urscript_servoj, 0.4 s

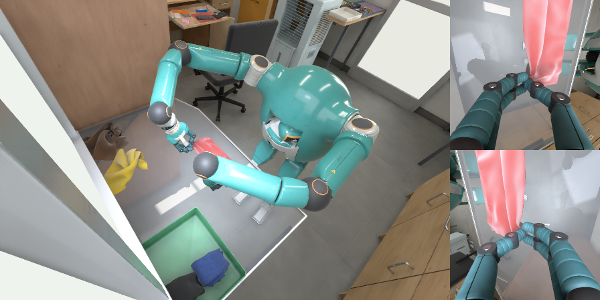R joints 115 70 -88 92 122 -93 49, 466 -220 874, -41 11 -91, 91 -5 -42, 0, tips 0 -7 145, 12 4 147, -12 3 146. L joints 113 31 -71 69 -68 101 -120, 479 -17 875, -42 -6 -91, -90 10 42, 0, tips 0 6 146, 12 -3 147, -12 -4 146. Torso joints 377. Base. Camera 814 227 1574, -50 -38 -78, -71 69 12
servoj([2.0030, 1.2287, -1.5272, 1.6092, 2.1245, -1.6209, 0.8547]) # right
rq_move(255) # right
set_thumb([0.000, -0.007, 0.145]) # right
set_index([0.012, 0.004, 0.147]) # right
set_middle([-0.012, 0.003, 0.146]) # right
servoj([1.9712, 0.5481, -1.2321, 1.2059, -1.1918, 1.7641, -2.0929]) # left
rq_move(255) # left
set_thumb([0.000, 0.006, 0.146]) # left
set_index([0.012, -0.003, 0.147]) # left
set_middle([-0.012, -0.004, 0.146]) # left
set_torso([0.377])
set_base([0.000, 0.000, 0.0000])

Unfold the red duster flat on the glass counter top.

servoj([1.9880, 1.1515, -1.5201, 1.4418, 2.0975, -1.6539, 0.7717]) # right
set_thumb([0.000, 0.014, 0.133]) # right
set_index([0.012, -0.015, 0.137]) # right
set_middle([-0.012, -0.012, 0.138]) # right
servoj([1.9950, 0.4639, -1.2487, 0.9787, -1.2289, 1.7962, -2.2333]) # left
set_thumb([0.000, -0.019, 0.131]) # left
set_index([0.012, 0.017, 0.137]) # left
set_middle([-0.012, 0.013, 0.137]) # left
